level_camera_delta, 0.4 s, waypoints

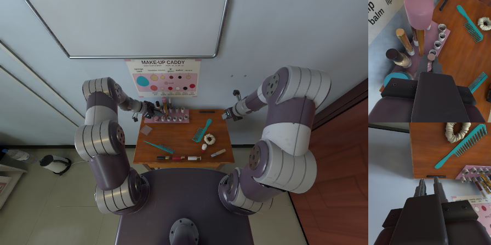R 245 633 451, -16 91 37, -94 -4 -33, 23. L -150 693 516, 66 71 25, 35 1 -94, 15. Base. Head 0 57. Camera 1551, 0 84 54, 100 0 0

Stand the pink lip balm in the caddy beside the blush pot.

R500500500 L500507500500500500485 E501500
